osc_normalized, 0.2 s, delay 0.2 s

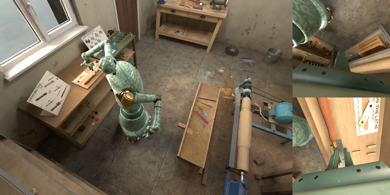R 265 -592 864, -1 0 -100, 59 -81 -1, 17. L 67 456 747, 45 -25 -86, 51 86 1, 0. Base. Camera 294 927 2059, -29 -53 -80, -88 48 0

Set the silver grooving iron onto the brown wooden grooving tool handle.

[-0.030, -0.004, -0.004, 0.000, 0.000, 0.000, 1.00, 0.000, 0.000, 0.000, 0.000, 0.000, 0.000, 1.00, 0.000, 0.000, 0.000]
